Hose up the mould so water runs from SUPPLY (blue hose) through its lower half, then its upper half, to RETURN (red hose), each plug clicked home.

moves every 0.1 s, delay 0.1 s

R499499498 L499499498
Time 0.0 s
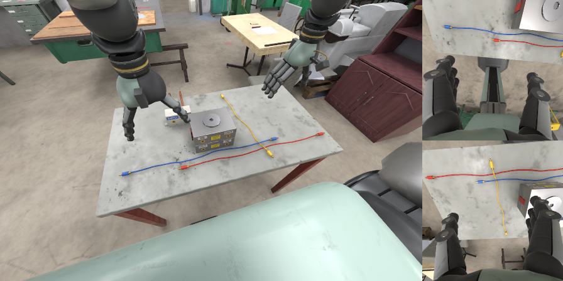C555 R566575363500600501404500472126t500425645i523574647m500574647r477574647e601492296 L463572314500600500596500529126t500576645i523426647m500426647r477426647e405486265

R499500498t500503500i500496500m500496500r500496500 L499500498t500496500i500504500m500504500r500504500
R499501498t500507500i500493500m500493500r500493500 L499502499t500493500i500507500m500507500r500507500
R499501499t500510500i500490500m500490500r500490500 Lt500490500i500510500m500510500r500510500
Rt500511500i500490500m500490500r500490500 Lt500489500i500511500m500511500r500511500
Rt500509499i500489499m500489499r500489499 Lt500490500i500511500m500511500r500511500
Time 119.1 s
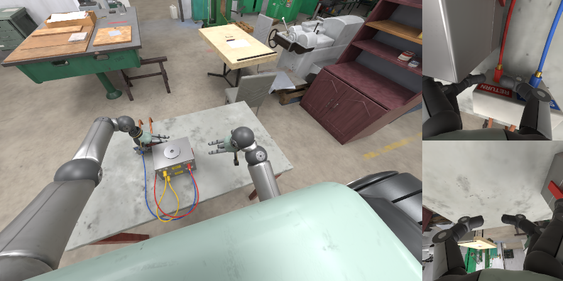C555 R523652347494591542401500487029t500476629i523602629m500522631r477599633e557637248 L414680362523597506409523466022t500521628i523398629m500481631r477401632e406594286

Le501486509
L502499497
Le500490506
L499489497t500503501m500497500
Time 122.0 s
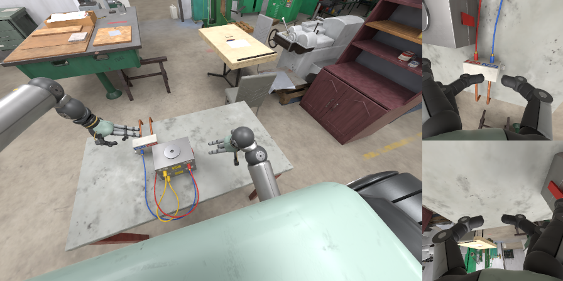C555 R523652347494591542401500487029t500476629i523602629m500522631r477599633e557637248 L387644348523597505409523465028t500524629i523398629m500478631r477401632e373561272

hold
hold
hold
hold
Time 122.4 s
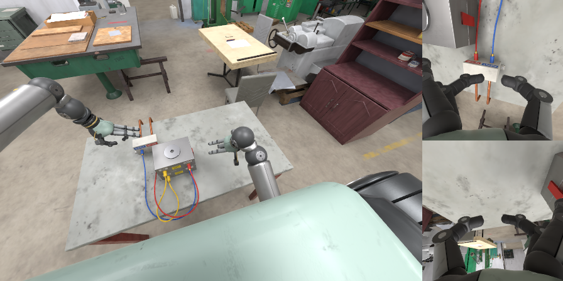C555 R523652347494591542401500487029t500476629i523602629m500522631r477599633e557637248 L387644348523597505409523465028t500524629i523398629m500478631r477401632e373561272

done
